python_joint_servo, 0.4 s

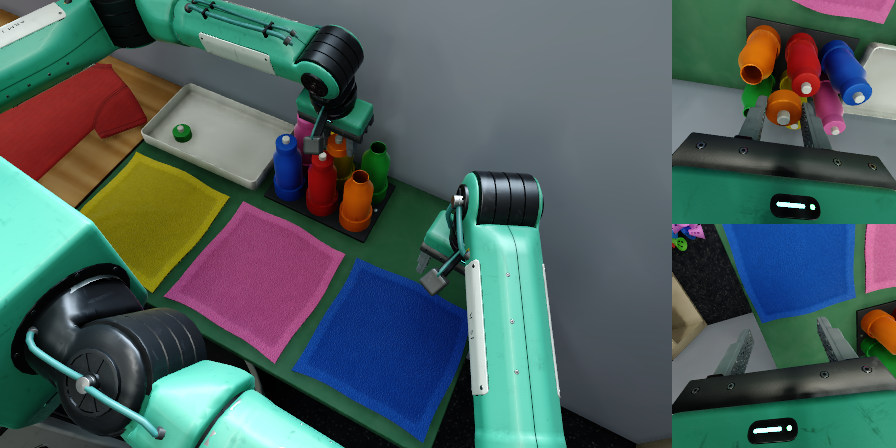R joints 123 89 -111 121 -83 99 -148, 419 -475 211, 1 2 -100, 0 100 2, 77. L joints 92 -9 -82 79 79 -99 92, 539 -198 217, 20 2 -98, -10 100 0, 40. Torso joints 589. Base. Camera 76 -476 841, 44 26 -86, 56 -83 4
right.servo_j([2.152, 1.558, -1.946, 2.103, -1.452, 1.730, -2.591])
right.gripper.move(0.077)
left.servo_j([1.613, -0.162, -1.424, 1.374, 1.373, -1.726, 1.608])
left.gripper.move(0.040)
torso.move(0.589)
base.move(0.000, 0.000, 0.000)

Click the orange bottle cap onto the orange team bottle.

right.servo_j([2.151, 1.558, -1.946, 2.104, -1.452, 1.729, -2.590])
left.servo_j([1.616, -0.269, -1.425, 1.231, 1.352, -1.709, 1.572])
left.gripper.move(0.030)
